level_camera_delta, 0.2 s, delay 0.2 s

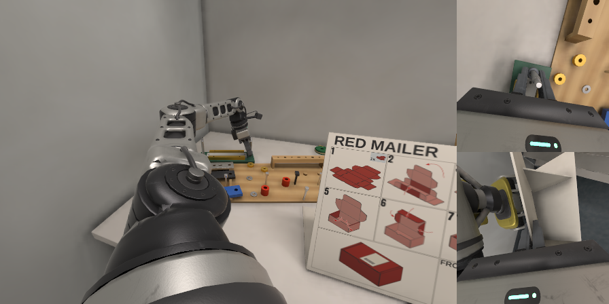R 225 231 -140, -54 81 20, 83 49 25, 3. L 92 358 663, 34 94 0, 1 0 -100, 21. Base. Head 74 29. Camera 405, 0 48 88, 100 0 0

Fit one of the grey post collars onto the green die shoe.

R500499500500500501497 L500510500500500500479 B500500500
